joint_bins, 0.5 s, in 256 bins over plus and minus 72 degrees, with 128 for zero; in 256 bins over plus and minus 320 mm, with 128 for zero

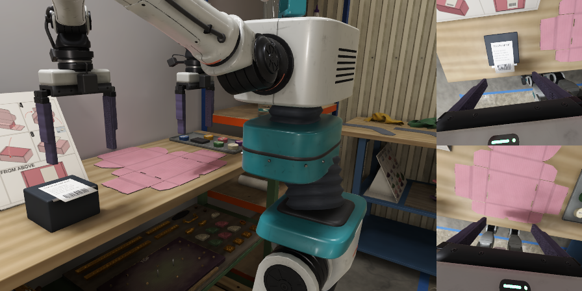R joints 90 19 -78 108 -87 102 -90, 372 -28 158, 0 0 -100, 0 -100 0, 128. L joints -15 116 17 118 112 -79 33, 361 372 173, 0 0 -100, 0 -100 0, 128. Torso joints 388. Base. Camera -233 753 361, 54 -80 -26, -83 -56 1

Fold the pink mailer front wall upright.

128 128 128 128 128 128 128 255 129 128 128 128 128 128 128 255 128 128 128 123
